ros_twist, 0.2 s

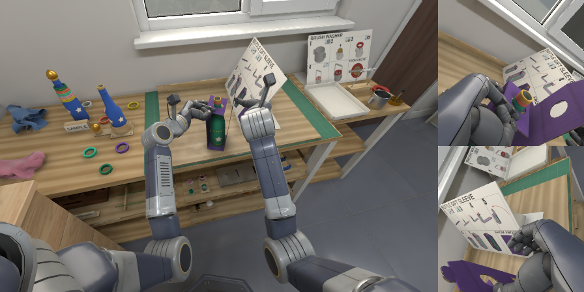R 659 -14 999, 77 57 -29, 44 -81 -39, 58, tips 15 10 125, 21 83 126, 4 83 126, -12 84 122, -27 86 109. L 640 101 964, 46 -83 -31, -87 -49 3, 22, tips 22 -44 80, 17 -48 125, 4 -113 125, -12 -106 122, -29 -88 109. Base. Head 7 49. Camera 111 10 1393, 65 8 -76, 13 -99 0

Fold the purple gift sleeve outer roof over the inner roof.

right_twist: {linear: {x: 0.004, y: 0.108, z: 0.019}, angular: {x: 0.11, y: -0.02, z: 0.03}}
right_gripper: {position: 0.058}
right_thumb: {thumb_x: 0.000, thumb_y: 0.000, thumb_z: 0.000}
right_index: {index_x: 0.000, index_y: 0.000, index_z: 0.000}
right_middle: {middle_x: 0.000, middle_y: 0.000, middle_z: 0.000}
right_ring: {ring_x: 0.000, ring_y: 0.000, ring_z: 0.000}
right_little: {little_x: 0.000, little_y: 0.000, little_z: 0.000}
left_twist: {linear: {x: 0.000, y: 0.000, z: 0.000}, angular: {x: 0.00, y: 0.00, z: 0.00}}
left_gripper: {position: 0.022}
left_thumb: {thumb_x: 0.000, thumb_y: 0.000, thumb_z: 0.000}
left_index: {index_x: 0.000, index_y: 0.000, index_z: 0.000}
left_middle: {middle_x: 0.000, middle_y: 0.000, middle_z: 0.000}
left_ring: {ring_x: 0.000, ring_y: 0.000, ring_z: 0.000}
left_little: {little_x: 0.000, little_y: 0.000, little_z: 0.000}
cmd_vel: {linear: {x: 0.000, y: 0.000}, angular: {z: 0.00}}
head: {pan: 0.00, tilt: 0.00}
